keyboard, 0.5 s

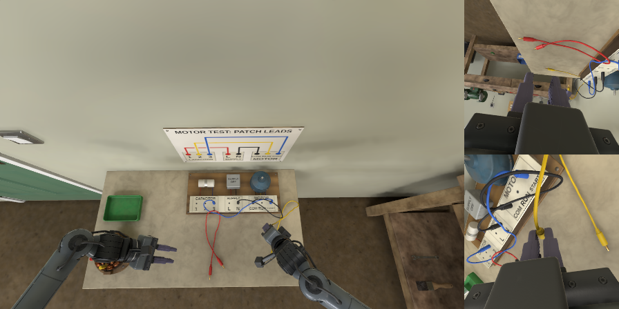R 137 864 33, -16 90 42, 70 40 -59, 11. L -214 820 -54, 70 70 -13, 20 -1 98, 26. Base. Head 0 69. Camera 1806, 0 93 36, 100 0 0

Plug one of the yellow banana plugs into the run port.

R> a8 r7 w73 i17 q24 l24 x10
